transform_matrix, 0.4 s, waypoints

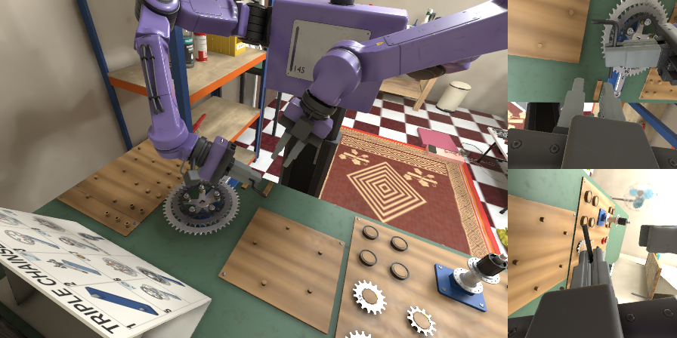R 463 -48 167, -29 87 -40, -36 29 89, 4. L 422 -3 225, 16 -31 -94, 4 -95 32, 22. Base. Camera 840 99 546, -70 -28 -65, -43 90 8
right matrix: -0.890 -0.357 -0.285 0.463 -0.395 0.289 0.872 -0.048 -0.229 0.888 -0.398 0.167; gripper: 0.004
left matrix: 0.987 0.037 0.157 0.422 0.085 -0.948 -0.306 -0.003 0.138 0.315 -0.939 0.225; gripper: 0.022
base: 0.000 0.000 0.000

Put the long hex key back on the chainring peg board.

right matrix: -0.976 -0.162 -0.143 0.464 -0.180 0.243 0.953 -0.017 -0.119 0.956 -0.266 0.173; gripper: 0.000
left matrix: 0.987 0.037 0.156 0.422 0.084 -0.948 -0.307 -0.003 0.137 0.316 -0.939 0.225
